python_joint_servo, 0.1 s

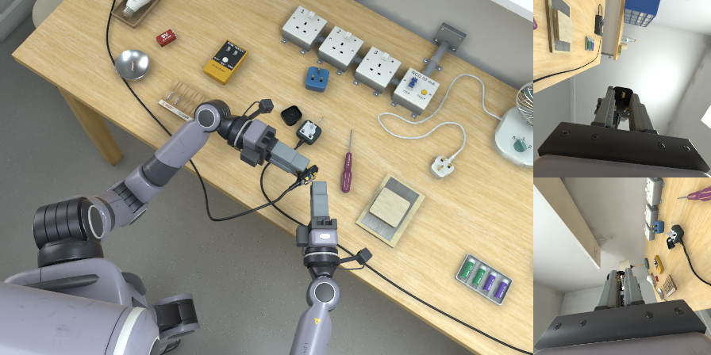R joints 64 -12 -73 54 -36 18 5, 504 277 208, 19 98 0, -3 1 -100, 13. L joints 8 22 29 110 92 -71 -140, 477 325 222, 73 -68 -2, 1 -1 100, 27. Torso joints 307. Camera 292 -45 1248, 10 33 -94, 98 -21 4
right.servo_j([1.109, -0.205, -1.279, 0.937, -0.635, 0.308, 0.084])
right.gripper.move(0.013)
left.servo_j([0.132, 0.382, 0.515, 1.927, 1.610, -1.236, -2.447])
left.gripper.move(0.027)
torso.move(0.307)

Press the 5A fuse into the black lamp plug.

right.servo_j([1.109, -0.204, -1.279, 0.938, -0.635, 0.307, 0.085])
right.gripper.move(0.000)
left.servo_j([0.132, 0.382, 0.515, 1.928, 1.610, -1.235, -2.446])
left.gripper.move(0.001)
